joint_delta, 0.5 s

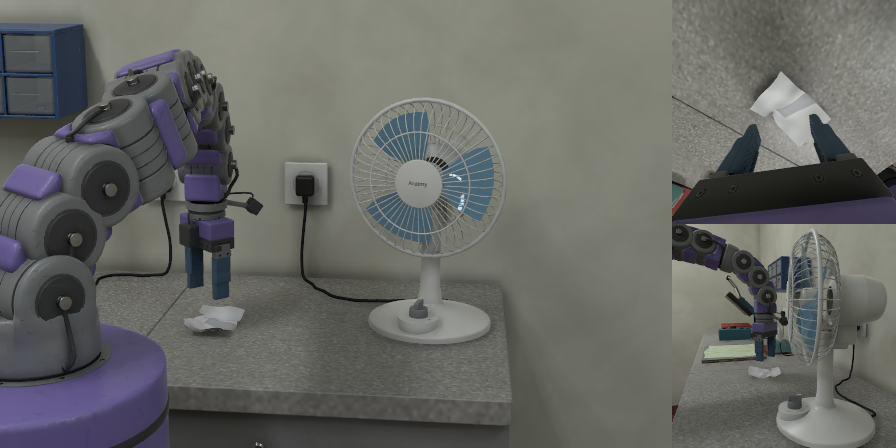R joints 22 22 -25 9 18 24 -135, 656 143 71, 0 1 -100, -44 -90 -1, 69. Torso joints 145. Base. Camera -923 -821 638, 88 40 -24, 42 -91 0

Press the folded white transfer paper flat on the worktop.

R450489523524517482672500 B500500500
